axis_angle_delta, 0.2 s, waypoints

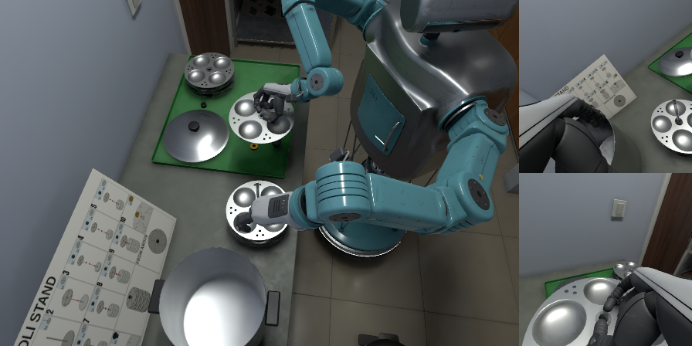R 496 -73 219, 53 10 -84, 19 -98 1, 7, tips 18 31 107, 18 62 108, 7 45 62. L 604 301 368, -14 -3 -99, -88 45 11, 96, tips 15 12 123, 21 -106 124, 4 -106 125. Base. Camera 717 536 989, -17 -49 -86, -93 36 -2

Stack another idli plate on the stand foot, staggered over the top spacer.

right position: 3.9 8.5 3.7; rotation: 0.03 -0.03 1.00 16.6; gripper: 0.0; thumb: 0.0 0.5 -0.3; index: 0.1 -0.6 -0.3; middle: 0.0 0.0 0.1
left position: 0.0 0.0 0.0; rotation: 0.63 -0.32 0.70 0.5
base: 0.0 0.0 0.0
